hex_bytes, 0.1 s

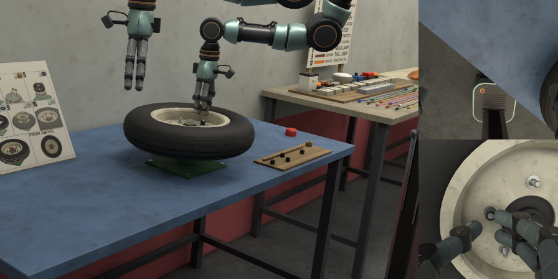R 18 360 1622, 0 100 0, -37 0 -93, 12, tips 0 -15 146, 12 14 147, -12 14 146. L -138 213 1212, 0 100 0, -1 0 100, 126, tips 0 75 145, 12 -74 147, -12 -74 147. Base. Camera 528, 2 27 96, 100 -9 0

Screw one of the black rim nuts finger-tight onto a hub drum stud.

803800843800800800E78800800800800800800800800800800800800800800800000800800800800800800800800800800800800
